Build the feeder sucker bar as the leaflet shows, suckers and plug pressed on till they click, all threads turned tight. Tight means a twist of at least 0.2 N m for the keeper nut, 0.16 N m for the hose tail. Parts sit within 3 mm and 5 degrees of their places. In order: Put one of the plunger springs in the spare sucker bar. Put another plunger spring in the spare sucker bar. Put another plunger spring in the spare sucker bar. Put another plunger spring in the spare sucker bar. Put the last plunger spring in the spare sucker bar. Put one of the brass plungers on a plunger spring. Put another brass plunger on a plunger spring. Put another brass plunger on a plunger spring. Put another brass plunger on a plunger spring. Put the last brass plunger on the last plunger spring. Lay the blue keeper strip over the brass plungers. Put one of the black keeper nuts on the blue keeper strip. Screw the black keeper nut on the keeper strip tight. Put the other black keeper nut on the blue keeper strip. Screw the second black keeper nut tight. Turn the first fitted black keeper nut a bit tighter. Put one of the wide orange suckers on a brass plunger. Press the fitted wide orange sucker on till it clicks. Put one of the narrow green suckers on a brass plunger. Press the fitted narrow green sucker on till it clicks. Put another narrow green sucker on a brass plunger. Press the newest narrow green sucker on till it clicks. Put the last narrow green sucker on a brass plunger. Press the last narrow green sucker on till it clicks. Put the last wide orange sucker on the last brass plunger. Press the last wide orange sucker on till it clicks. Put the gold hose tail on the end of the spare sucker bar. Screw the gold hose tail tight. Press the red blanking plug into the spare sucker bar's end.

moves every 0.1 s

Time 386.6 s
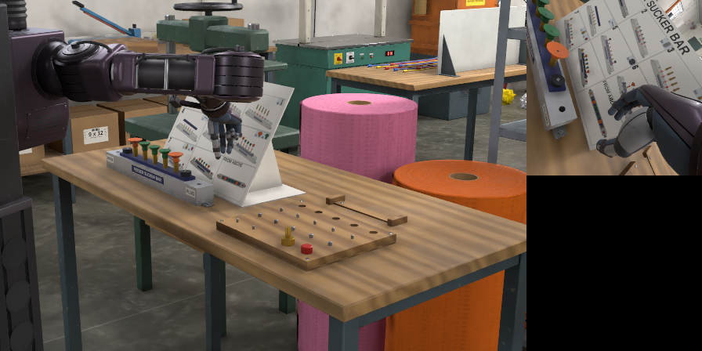C515 R478601672505600499531500595037t513514605i520564605m505565605r492534555l482533550e487547586

R533502450500506501500t500503500i500498500m500497500
R532503449500507501500t500499500i500501500m500501500
R530503448500507501500t500501500i500499500m500499500
R528503447500506501500t499500500i501500500e461518460
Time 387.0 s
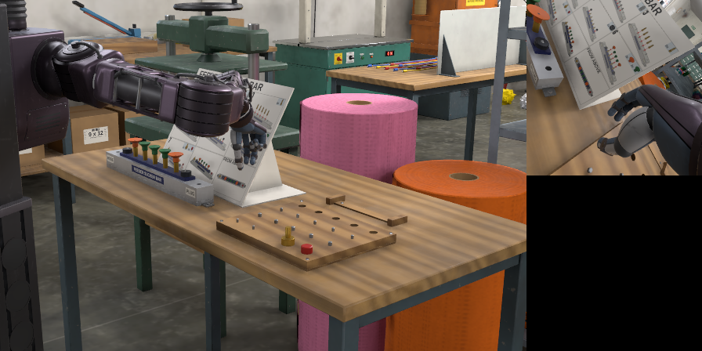C515 R491602652503600499539499592034t513516604i520563605m505563605r491534556l482533550e473556564

R525502446500506501500t500501500i500499500m500499500
R524502446500506501500r501500500
R523503445500506501500e465506475
R522503445500505501500e467507479
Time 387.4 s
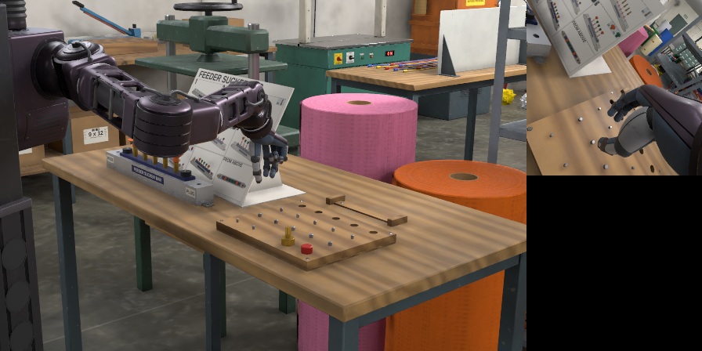C515 R502603629501600500547499588033t512517604i520562605m505562605r492534556l482533550e458561551

R520505444500504500500e469507483
R519510446499504500500e475506488
R517521451499503500500e482507493
R515530459499502501500e488511497
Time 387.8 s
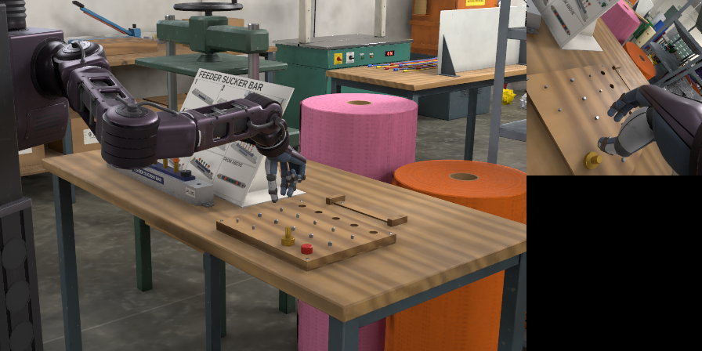C515 R509608607500600500552500586032t512517604i520562605m505562605r492534556l483533550e447564546

R509533475
R503529490
R500518500
hold
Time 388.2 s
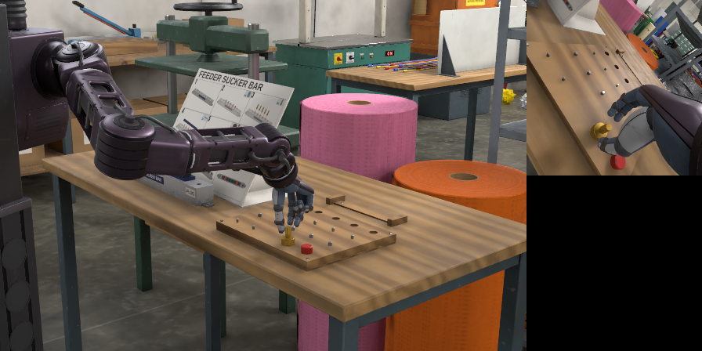C515 R512618600499600500552500585032t512517604i520562605m505562605r492534556l483533550e445567546

hold
hold
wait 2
R501499502
hold
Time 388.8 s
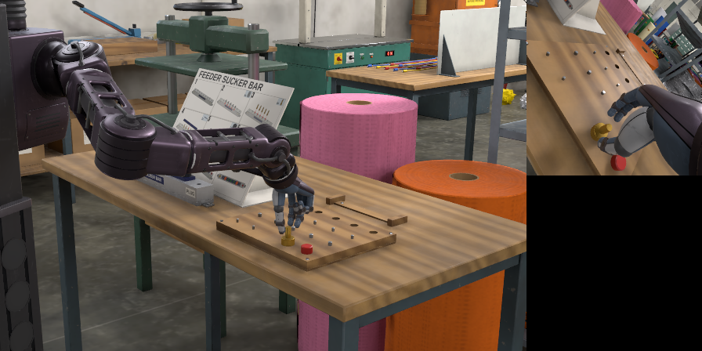C515 R512619601500600500552500585032t512517604i520562605m505562605r492534556l483533550e445567546

R500500502
hold
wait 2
R499504501
R499509502
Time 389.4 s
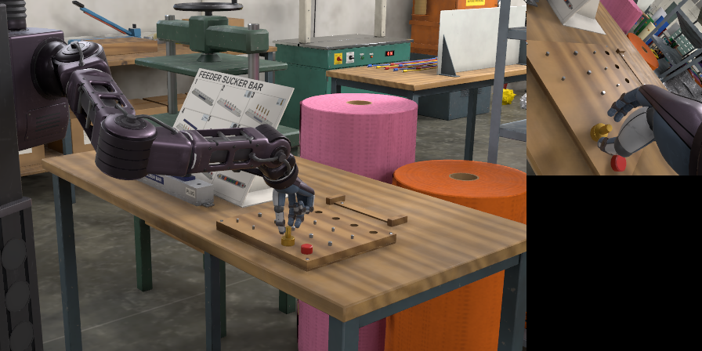C515 R512619601500600500552500585032t512517604i520562605m505562605r492534556l483533550e446567546

R499512502
R499512502
R499510501
R500508501
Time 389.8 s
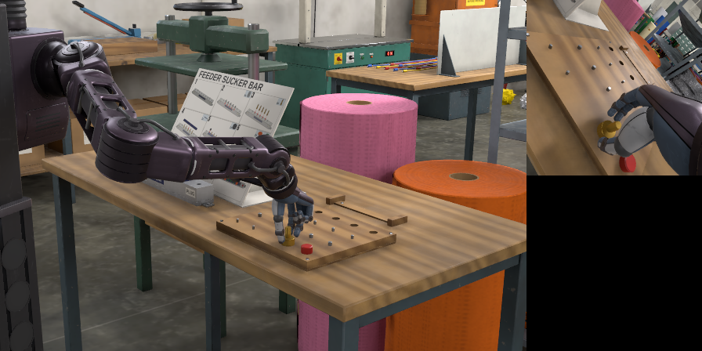C515 R512624601500600500552501585032t512517604i520562605m505562605r492534556l483533550e446569547

R500505501
hold
hold
Rt500505500i500496500m500495500
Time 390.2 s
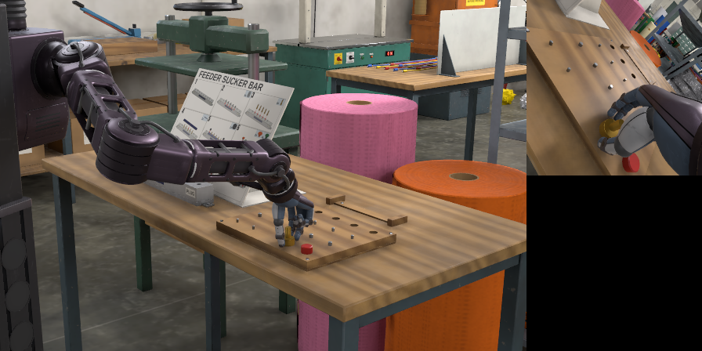C515 R512626601500600500552500585032t512517604i520562605m505562605r492534556l483533550e446569547

hold
Ri500496500m500495500
Rt500504500i500496500m500495500
Rt500504500i500496500m500495500
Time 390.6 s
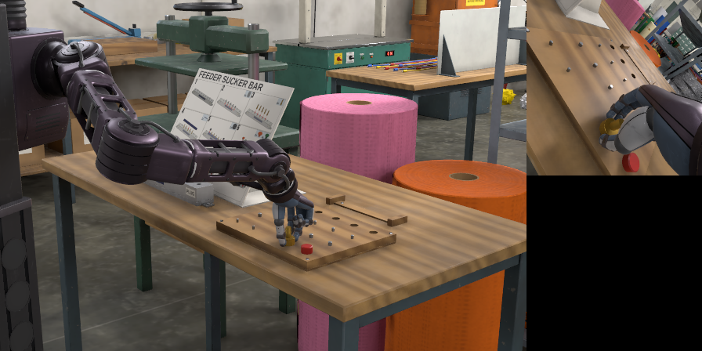C515 R512626601500600500552500585023t513521605i520557605m505557605r492534556l483533550e446569547

Rt500499500i500496500m500499500
Ri500495500m500501499
Rt500505499i500499500m500497499
Rt501511497i500499499m500495498r500500498l500500498
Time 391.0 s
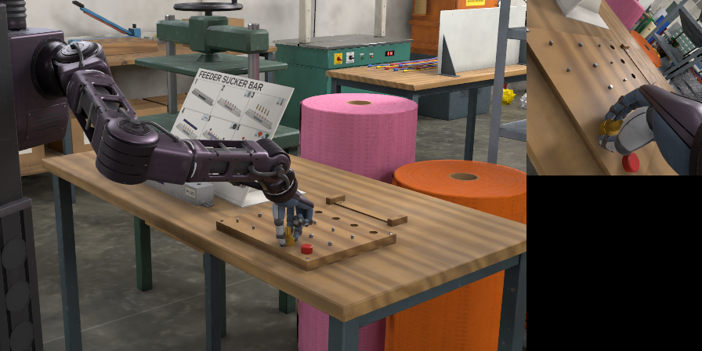C515 R512626601500600500552500585022t512520605i520554606m505556605r492534556l483533550e446569547

Rt501511498m500495499
Ri499498499r500500497l500500498
Ri499496499m500494498l500500498
Rr499500498
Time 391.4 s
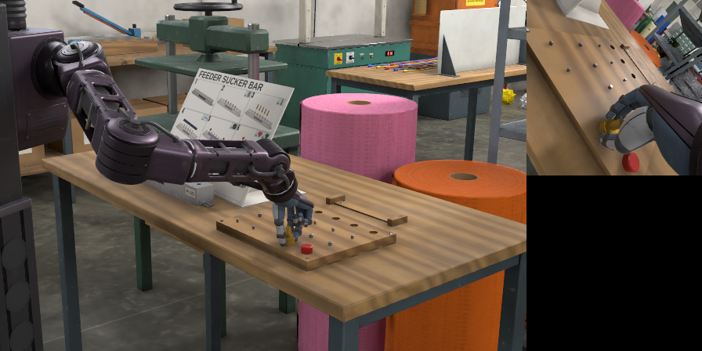C515 R512626601500600500552500585020t513522605i520555605m505556605r492534553l482533547e446569547

Rt500509498r499500498l500500498
Rr500500498
Rt501510497r500500498l501501498
R500493501r500500498
R500482501t501511497r500500498l500501498
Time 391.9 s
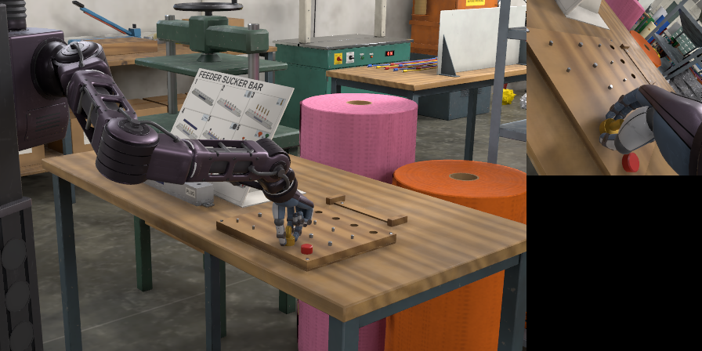C515 R512625601500600500552500585020t513522604i520555605m506555605r492534550l483534545e446569547

R497469506r500501498e499492497
R493458514500499500500m499493498l500500498
R487458526500498500500
R481467538500497500500t500512497i499495499r500501499l500501499
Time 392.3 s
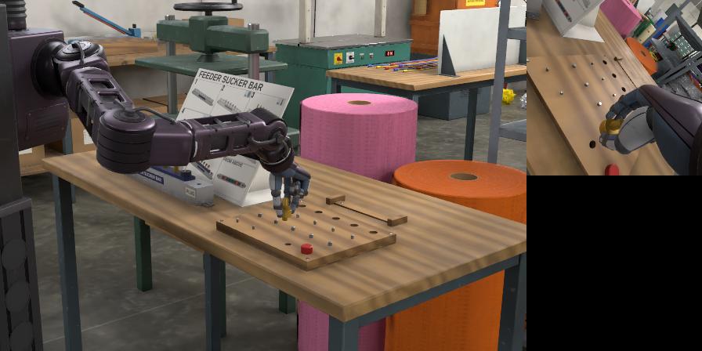C515 R509610606500600500551500586020t513523604i520555605m505555605r492535548l482534543e446564545

R477479547500497500500m500493497e514493505
R475488551500497500500e519497509
R474494553500497500500r499501499e524498513
R474497553501496500500e528497517
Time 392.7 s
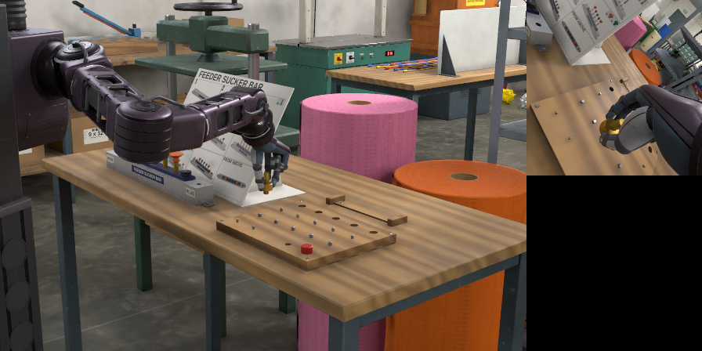C515 R500604625500600499548501588019t513523604i520554605m505555605r492536547l482535543e454561549

R473497554501496500500e532496521
R472497553501496500500e535494526
R471497553500496500500e538492531
R471497552500496500500e540488538
